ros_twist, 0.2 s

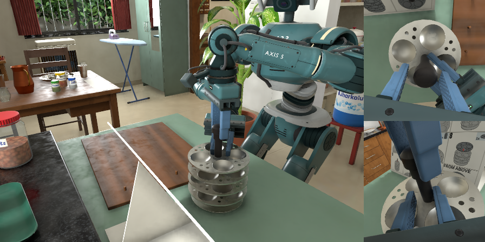R 538 274 938, 65 69 -30, 73 -68 0, 28. L 546 279 1000, 0 0 -100, -28 -96 0, 50. Base. Camera 911 763 1270, -44 -81 -38, -88 48 -3

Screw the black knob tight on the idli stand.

right_twist: {linear: {x: -0.001, y: 0.000, z: 0.057}, angular: {x: 0.00, y: 0.00, z: 0.00}}
right_gripper: {position: 0.028}
left_twist: {linear: {x: -0.001, y: 0.000, z: 0.050}, angular: {x: 0.00, y: 0.00, z: 0.00}}
left_gripper: {position: 0.050}
cmd_vel: {linear: {x: 0.000, y: 0.000}, angular: {z: 0.00}}
